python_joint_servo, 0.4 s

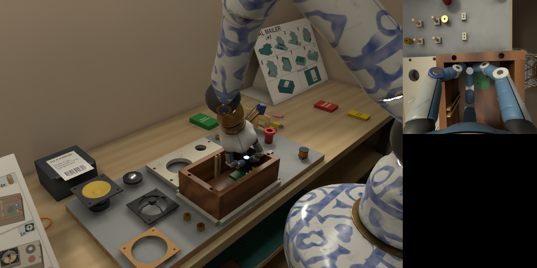R joints -30 39 -26 124 -37 23 -103, 456 -70 77, 10 -49 -87, -82 46 -35, 14, tips 0 -15 146, 14 7 147, -13 7 146. Torso joints 592. Base. Camera -30 545 584, 64 -60 -49, -68 -73 0
arm.servo_j([-0.532, 0.676, -0.456, 2.161, -0.642, 0.410, -1.793])
arm.gripper.move(0.014)
arm.move_thumb(0.000, -0.015, 0.146)
arm.move_index(0.014, 0.007, 0.147)
arm.move_middle(-0.013, 0.007, 0.146)
torso.move(0.592)
base.move(0.000, 0.000, 0.000)

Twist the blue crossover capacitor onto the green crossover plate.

arm.servo_j([-0.533, 0.682, -0.456, 2.161, -0.643, 0.405, -1.789])
arm.gripper.move(0.000)
arm.move_thumb(0.000, -0.008, 0.143)
arm.move_index(0.006, 0.001, 0.143)
arm.move_middle(-0.008, 0.004, 0.143)
